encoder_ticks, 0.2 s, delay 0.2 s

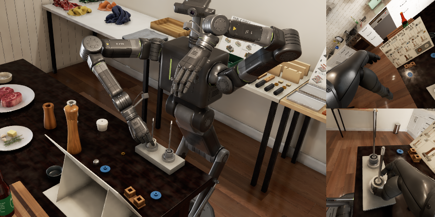R joints 99 28 -125 115 108 -14 14, 294 40 74, -44 25 -86, 48 88 0, 19, tips 17 23 124, 16 70 125, 6 45 63, -10 43 56, -22 42 51. L joints -4 136 37 100 121 -72 35, 398 279 491, 0 0 -100, -100 0 0, 96, tips 15 12 123, 21 -106 124, 4 -106 125, -13 -107 122, -28 -104 102. Torso joints 380. Base. Camera 1270 932 1056, -65 -56 -52, -68 73 7
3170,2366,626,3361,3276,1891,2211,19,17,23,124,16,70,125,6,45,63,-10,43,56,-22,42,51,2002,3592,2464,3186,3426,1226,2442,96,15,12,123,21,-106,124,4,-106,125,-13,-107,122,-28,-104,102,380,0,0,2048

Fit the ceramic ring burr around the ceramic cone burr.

3170,2367,626,3361,3276,1891,2212,26,17,18,124,17,75,126,6,45,64,-10,42,57,-22,42,51,2002,3592,2464,3185,3426,1226,2442,96,15,12,123,21,-106,124,4,-106,125,-13,-107,122,-28,-104,102,380,0,0,2048
